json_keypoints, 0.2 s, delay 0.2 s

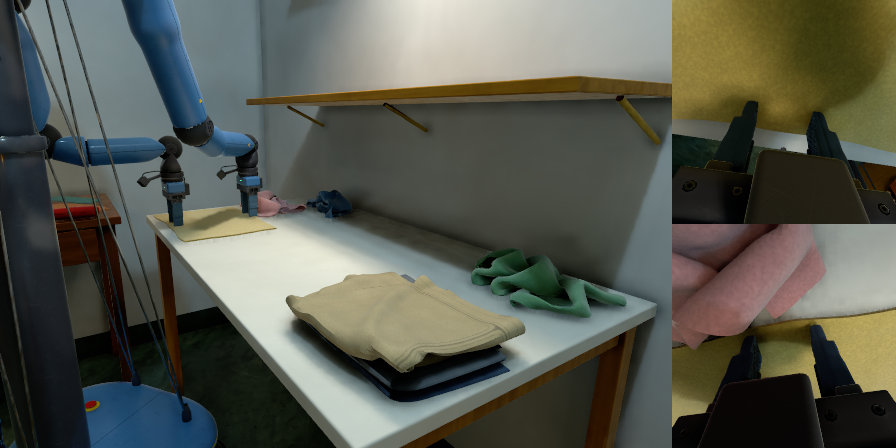R 549 -140 23, 0 0 -100, -57 -82 0, 50. L 350 -1 23, 0 0 -100, -57 -82 0, 50. Base. Camera -679 -970 350, 90 37 -25, 38 -92 0
{"right": {"points": [549.6, -140.2, 143.1, 569.6, -111.7, 23.0, 529.4, -169.3, 23.2]}, "left": {"points": [350.4, -0.5, 143.4, 330.2, -29.3, 23.4, 370.5, 28.2, 23.4]}, "base": [0.0, 0.0, 0.000]}

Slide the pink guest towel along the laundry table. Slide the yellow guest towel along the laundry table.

{"right": {"points": [550.0, -140.2, 137.6, 570.0, -111.7, 17.5, 529.8, -169.3, 17.7]}, "left": {"points": [350.8, -0.6, 137.0, 330.5, -29.3, 17.0, 370.9, 28.2, 17.0]}, "base": [0.0, 0.1, 0.000]}
